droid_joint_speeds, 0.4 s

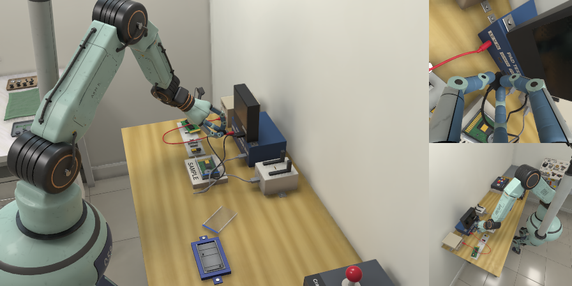R joints -63 41 107 84 -38 11, 364 469 93, 67 14 -73, 57 -73 39, 14, tips 0 -19 146, 6 4 142, -16 9 146. Torso joints 275. Base. Camera 386 -784 920, -3 82 -58, 100 2 -3

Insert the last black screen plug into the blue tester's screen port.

[0.09, 0.27, -0.20, -0.20, 0.05, 0.09, 1.00, 0.000, 0.005, -0.001, -0.005, -0.002, -0.002, 0.006, -0.005, -0.003, 0.000, 0.000, 0.000, 0.000]
